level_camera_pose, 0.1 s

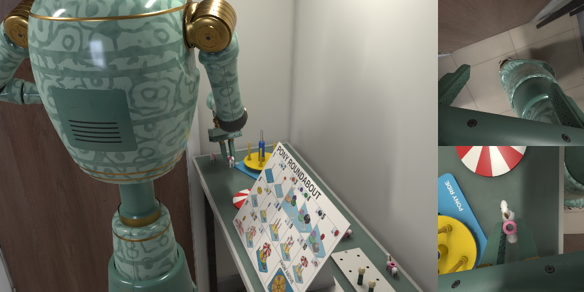R 9 777 1409, 13 94 -30, -91 0 -41, 17. L -413 689 1368, 7 98 20, 95 0 -31, 110. Base. Camera 866, -2 46 89, 100 4 0
R502694602513594470409500459017 L397672592507598520595500469110 B500500500

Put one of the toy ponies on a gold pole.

R510689603520594474420500440009
